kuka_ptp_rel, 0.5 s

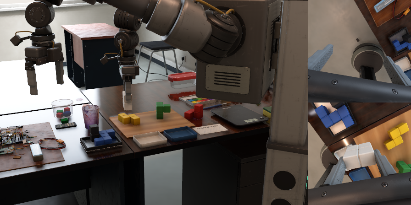R joints 101 14 -110 104 -70 5 145, 495 -100 174, 1 2 -100, 56 -83 -1, 60. L joints 121 29 -123 94 -71 26 152, 560 272 303, 0 0 -100, 0 -100 0, 110. Torso joints 736. Base. Camera -187 1159 621, 39 -86 -32, -91 -41 -1

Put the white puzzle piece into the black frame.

R: PTP_REL {A1 -2.50, A2 -13.50, A3 -2.63, A4 -14.62, A5 2.25, A6 3.10, A7 -11.35}
R: GRIP(49.9)
L: PTP_REL {A1 -0.08, A2 -0.09, A3 0.01, A4 -0.01, A5 0.04, A6 -0.06, A7 0.09}
